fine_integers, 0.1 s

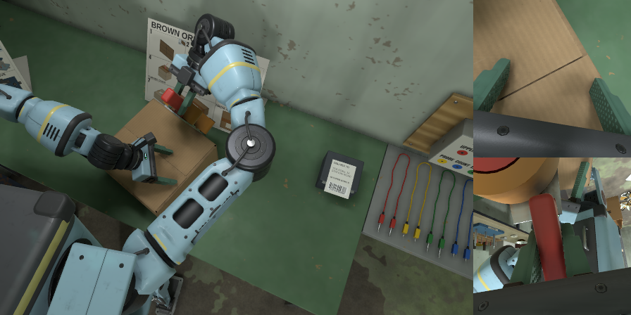R 454 -221 326, -59 39 -71, -47 -88 -10, 21. L 355 -192 142, 24 -58 -78, -93 -38 0, 88. Base. Camera 23 -460 1054, 40 8 -91, 19 -98 0
45384,-22053,32561,-26107,5957,10344,2141,35508,-19224,14175,22055,-14813,7773,8778,0,0,0

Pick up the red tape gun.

45296,-15520,34085,-25277,5437,11066,12,35503,-19226,13488,22149,-14875,7684,8781,13,-1,0
